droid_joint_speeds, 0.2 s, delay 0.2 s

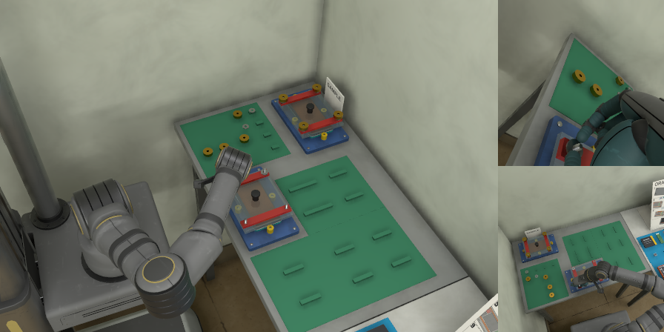R joints 81 78 95 137 -62 51 -27, 350 94 846, 0 0 -100, 25 97 0, 6, tips 15 25 91, 16 50 92, 5 38 54. Torso joints 476. Base. Camera 89 -765 1923, 23 62 -75, 94 -35 0

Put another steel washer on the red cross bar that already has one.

[0.00, 0.00, 0.00, 0.00, 0.00, 0.00, 0.00, 1.00, 0.000, 0.000, 0.000, 0.000, 0.000, 0.000, 0.000, 0.000, 0.000, 0.000, 0.000, 0.000, 0.00]
